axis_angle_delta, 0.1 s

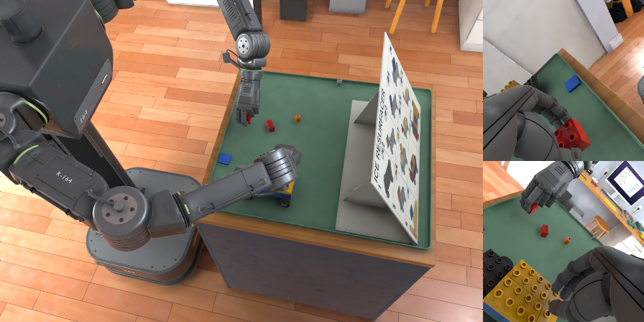R 587 -39 111, 0 0 -100, 2 100 0, 8, tips 12 29 104, 20 49 105, 5 50 106, -8 33 55, -18 33 50. L 448 149 57, 0 0 -100, 0 100 0, 27, tips 13 -19 104, 20 -58 105, 5 -59 105, -8 -34 48, -18 -34 44. Base. Camera 691 -512 958, -21 48 -85, 97 24 -10

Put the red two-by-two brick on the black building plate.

right position: 0.1 0.0 -0.8; gripper: 0.8; thumb: 0.0 -0.1 0.0; index: 0.0 0.1 0.0; middle: 0.0 0.0 0.0; ring: 0.0 0.0 0.1; little: 0.0 0.0 0.0
left position: 0.2 -0.7 0.7; gripper: 1.2; thumb: 0.1 -1.8 -0.5; index: -0.1 1.0 -0.3; middle: -0.1 0.9 -0.3; ring: 0.0 -0.1 -0.1; little: 0.0 -0.1 -0.1
